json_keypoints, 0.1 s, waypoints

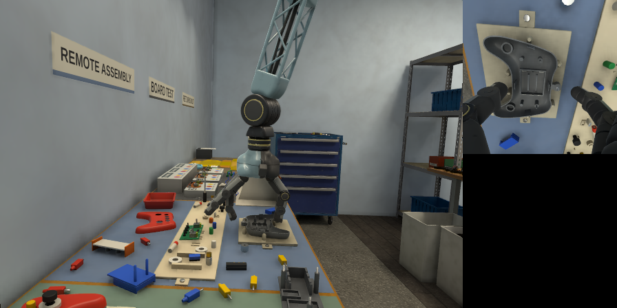R 500 -407 851, 1 -2 -100, 96 -27 2, 99, tips 0 -63 176, 30 124 158, 0 60 178, -30 122 160. Camera 775 347 1103, -26 -96 -11, -97 26 3
{"arm": {"points": [498.2, -404.3, 970.9, 442.3, -390.1, 849.9, 557.2, -422.9, 851.9], "thumb": [0.0, -62.8, 175.6], "index": [30.3, 123.7, 157.7], "middle": [0.0, 60.0, 178.3], "ring": [-30.3, 121.9, 159.5]}}

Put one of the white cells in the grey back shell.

{"arm": {"points": [512.7, -430.5, 983.4, 464.0, -428.5, 862.1, 567.3, -435.8, 864.7], "thumb": [0.0, -53.2, 175.8], "index": [30.3, 123.9, 157.6], "middle": [0.0, 50.7, 178.4], "ring": [-30.3, 124.5, 156.9]}}
